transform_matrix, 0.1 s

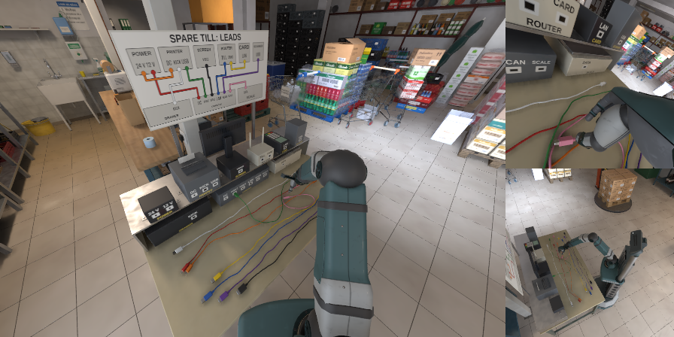R 681 -83 79, 4 20 -98, 90 -43 -5, 15, tips 15 26 124, 15 68 125, 6 44 74. Base. Head -3 39. Camera 25 169 770, 77 -4 -63, -5 -100 0
matrix: 0.434 0.900 0.042 0.681 0.879 -0.433 0.199 -0.083 0.198 -0.050 -0.979 0.079; gripper: 0.015; thumb: 0.015 0.026 0.124; index: 0.015 0.068 0.125; middle: 0.006 0.044 0.074
base: 0.000 0.000 0.000
head: -0.053 0.687

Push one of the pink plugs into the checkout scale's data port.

matrix: 0.337 0.939 -0.068 0.681 0.935 -0.325 0.142 -0.079 0.111 -0.112 -0.987 0.074; thumb: 0.016 0.025 0.125; index: 0.015 0.068 0.126
